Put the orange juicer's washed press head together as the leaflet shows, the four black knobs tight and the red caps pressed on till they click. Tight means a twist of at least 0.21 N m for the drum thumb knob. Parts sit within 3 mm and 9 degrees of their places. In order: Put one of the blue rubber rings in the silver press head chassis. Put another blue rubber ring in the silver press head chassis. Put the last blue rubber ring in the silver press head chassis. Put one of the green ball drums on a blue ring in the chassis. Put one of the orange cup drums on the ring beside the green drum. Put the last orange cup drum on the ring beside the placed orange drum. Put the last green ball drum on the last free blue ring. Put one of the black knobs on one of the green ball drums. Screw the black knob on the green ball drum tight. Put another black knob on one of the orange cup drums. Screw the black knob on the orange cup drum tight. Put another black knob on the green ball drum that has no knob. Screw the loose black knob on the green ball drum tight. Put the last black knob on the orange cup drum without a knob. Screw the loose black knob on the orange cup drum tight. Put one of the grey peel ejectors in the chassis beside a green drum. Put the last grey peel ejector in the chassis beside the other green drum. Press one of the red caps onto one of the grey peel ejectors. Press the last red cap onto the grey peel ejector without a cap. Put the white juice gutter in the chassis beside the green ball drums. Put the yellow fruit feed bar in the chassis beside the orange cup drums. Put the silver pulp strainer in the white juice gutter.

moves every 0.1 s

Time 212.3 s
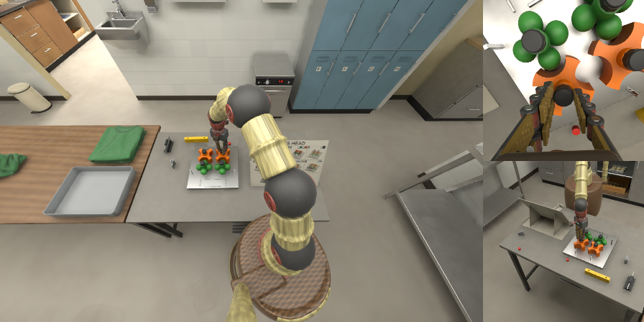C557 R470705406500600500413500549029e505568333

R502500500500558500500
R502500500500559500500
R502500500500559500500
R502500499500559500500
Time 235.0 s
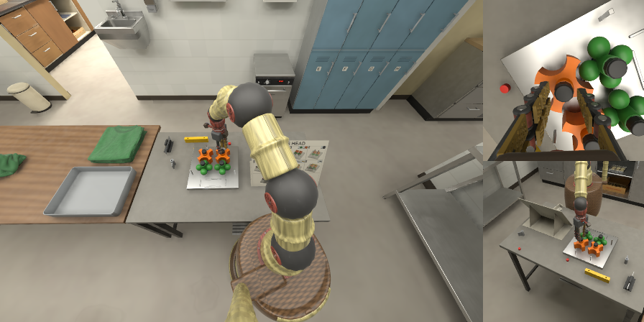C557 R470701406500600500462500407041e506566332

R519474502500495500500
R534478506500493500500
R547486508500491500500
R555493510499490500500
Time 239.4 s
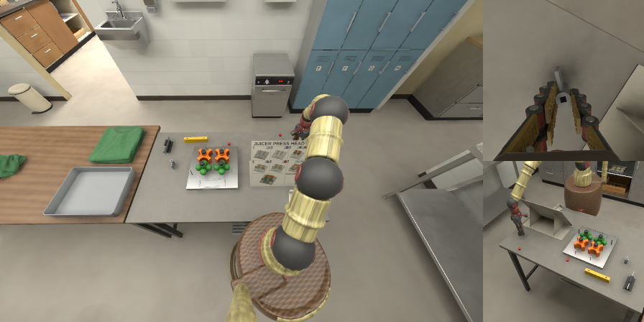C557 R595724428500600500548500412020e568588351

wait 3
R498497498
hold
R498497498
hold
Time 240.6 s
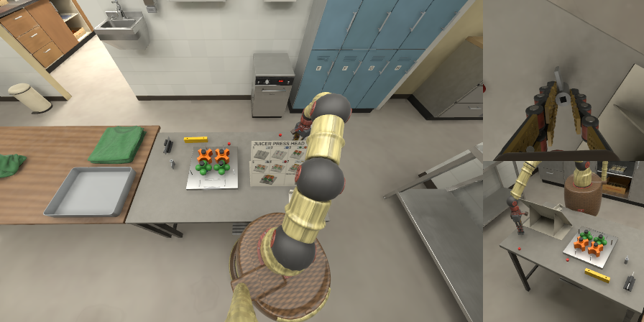C557 R595719428500600500551501414019e568585349

R495453498500483500500
R486448500500479500500
R473453499500477500500
R457466500499475500500
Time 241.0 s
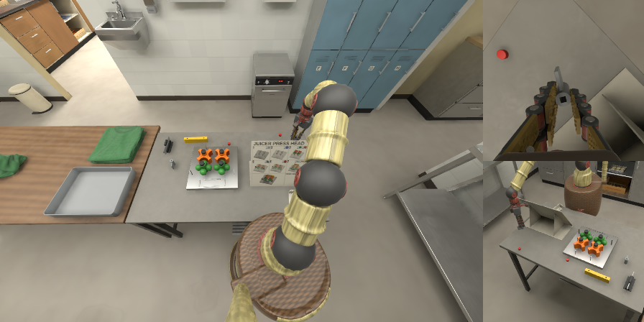C557 R587701428500600501574501433019e563574344

R446480500499475500500
R440491499499475500500
R440496500500476500500
R440498499500476501500
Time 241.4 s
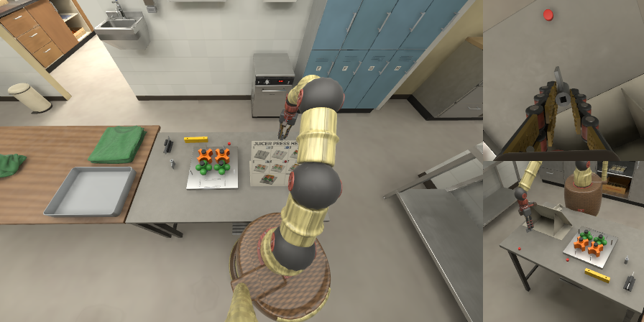C557 R565698429501600500593499462019e552569342

R440498499500475501500
R440498498500475501500
R440498499500475501500
R440498499500476501500
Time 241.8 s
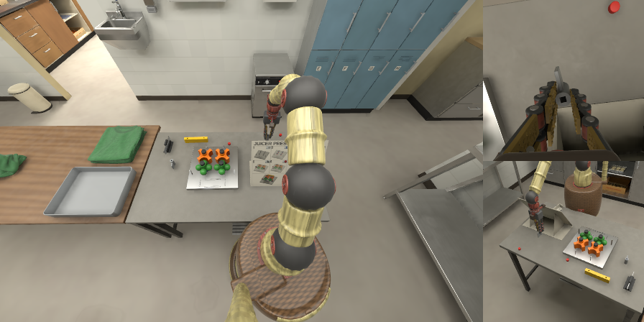C557 R540697429500600500600500497019e540568342

R440498500500476501500
R440498499501476501500
R440497499501475501500
R441497496500475501500
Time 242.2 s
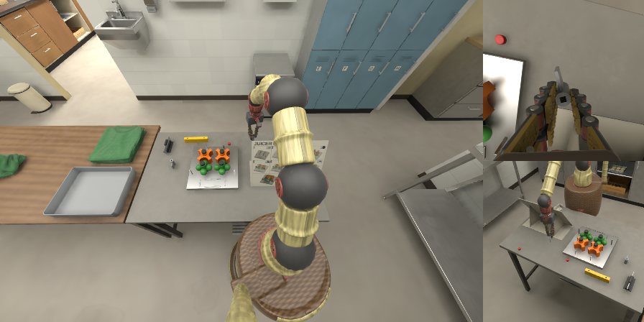C557 R519697429500600500596500527019e529568342

R441498493500475500500
R444499484500476500500
R448498475500476501500
R457497462500476501500
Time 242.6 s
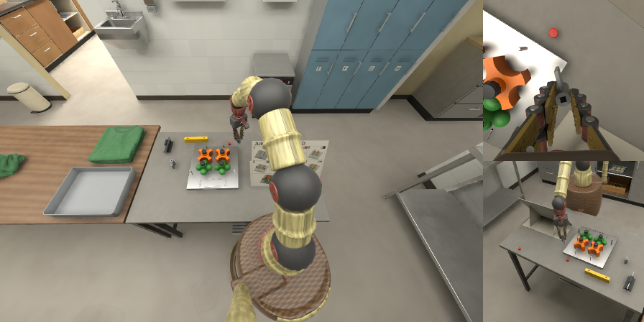C557 R495697422501600500579500561019e519568339

R468498452500475501500
R481498445500475501500
R493498441500475501500
R502498441499476501500
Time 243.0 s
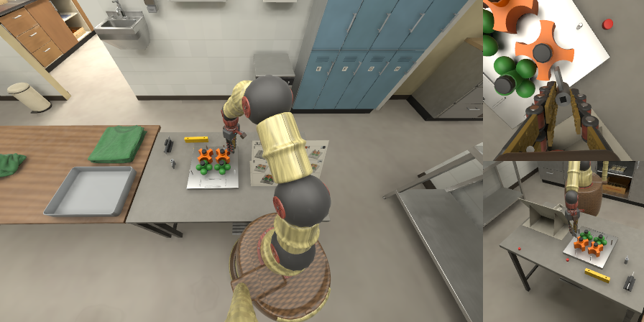C557 R487697401500600501553499585019e515559327

R506499441499476500500
R507501445499478500500
R507504451499480500500
R506507465499485500500
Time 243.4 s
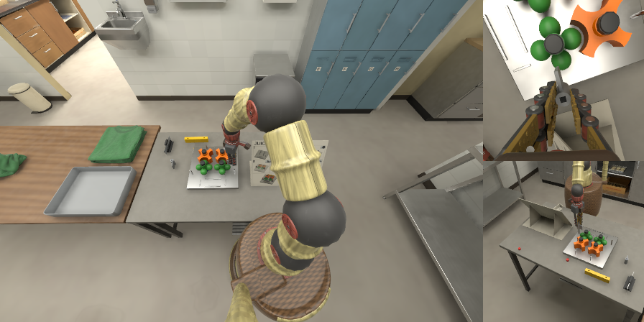C557 R489698380500600501525499597019e517552315

R504509479499490500500
R502506492499495500500
hold
hold
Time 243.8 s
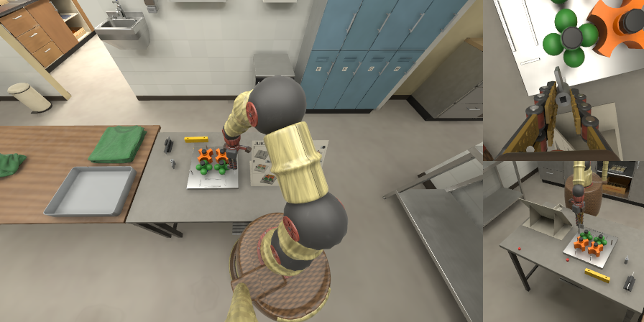C557 R489701377500600500519500598019e517552314

hold
hold
hold
hold
R503499500
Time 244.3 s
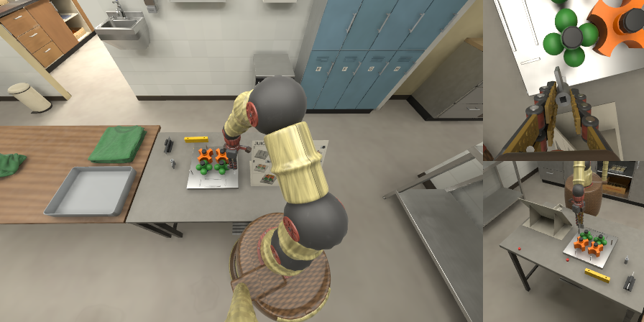C557 R489701377500600500519500598019e517552314

R503499500
hold
hold
R500502500500499499500
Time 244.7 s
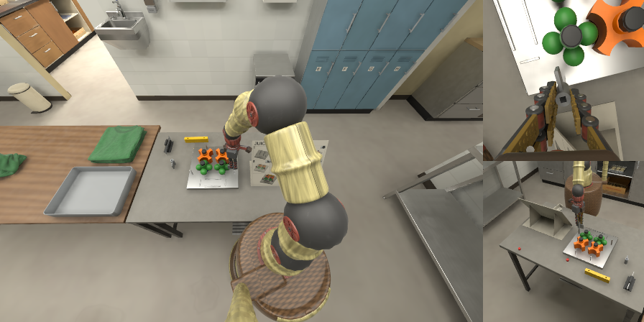C557 R490701377500600500519500598019e517552314

R500506500
R500508500
R501507500
R501507499
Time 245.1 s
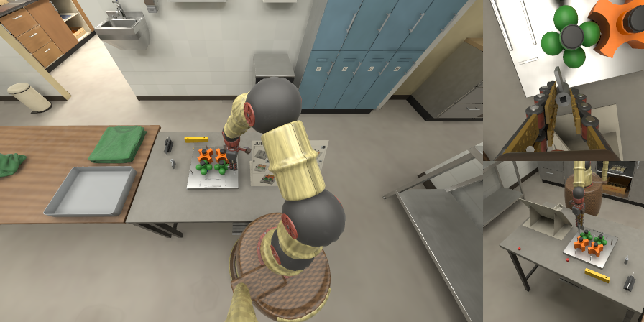C557 R490705377501600500518500598019e516554316

R502510499
R501517499
R501523500
R501523500
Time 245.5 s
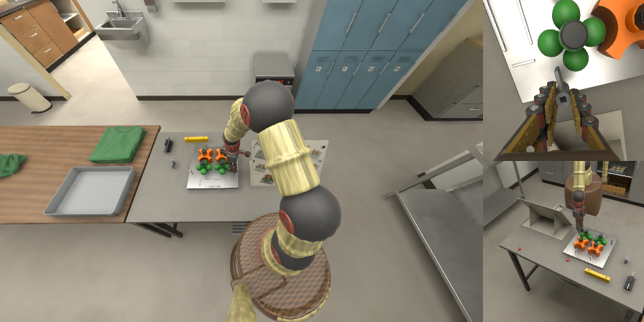C557 R489713377501600500518500598019e514558320

R502519499
R502512499
R501507499
R501502499
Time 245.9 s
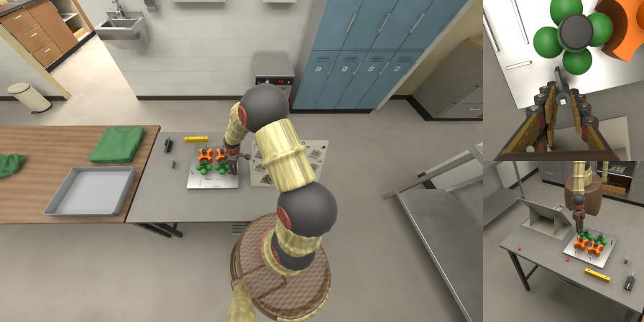C557 R490718377501600500518500598019e513561323

hold
hold
R501499500500500500514
R501499500500500500512
hold
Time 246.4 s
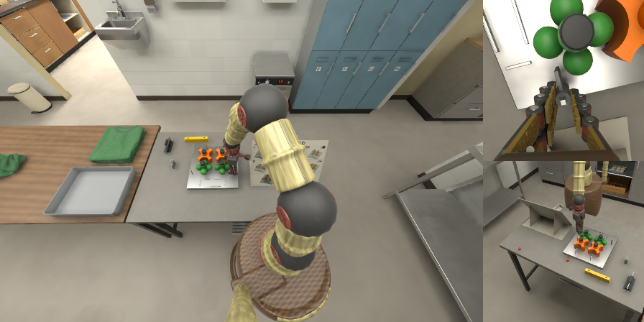C557 R490718377501600500518500598021e512562323

hold
hold
hold
hold
hold
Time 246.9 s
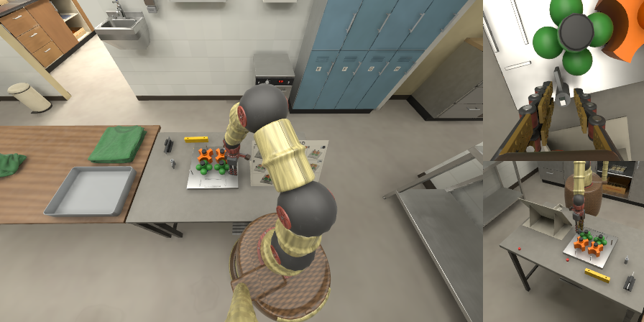C557 R490718377501600500518500598031e512562323

R502490499
R501479499500500500509
R499464500500503500500
R496456500500505500500
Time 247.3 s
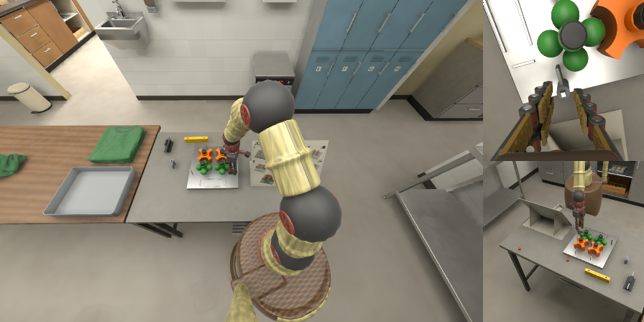C557 R489709377501600500521500598031e514557319

R484455503500509500500
R470461506500511500500
R455474509499513500500
R447487511499513500500
